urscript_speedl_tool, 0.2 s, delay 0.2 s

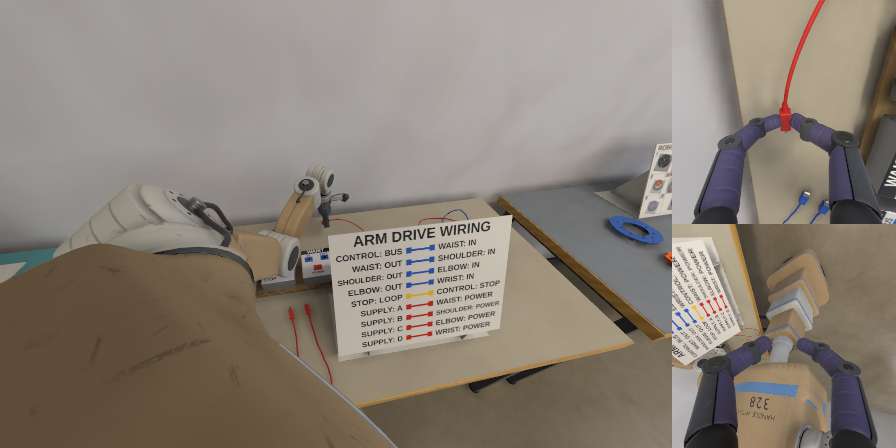R 420 246 -120, -39 91 15, 8 19 -98, 28, tips 0 -23 146, 0 22 146. L -43 579 626, 1 97 25, 20 25 -95, 6, tips 0 13 144, 0 -9 144. Base. Head 50 44. Camera 1471, 0 69 72, 100 0 0

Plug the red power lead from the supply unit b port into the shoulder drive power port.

speedl(in_tool([0.002, -0.001, 0.000, 0.00, 0.00, 0.00]), a=5) # right
rq_move(198) # right
set_thumb([0.000, 0.000, 0.000]) # right
set_index([0.000, 0.000, 0.000]) # right
speedl(in_tool([0.080, 0.000, -0.043, 0.63, 0.63, -1.31]), a=5) # left
rq_move(255) # left
set_thumb([0.000, 0.000, 0.000]) # left
set_index([0.000, 0.000, 0.000]) # left
set_base([0.000, 0.000, 0.00])
set_head([0.00, 0.00])
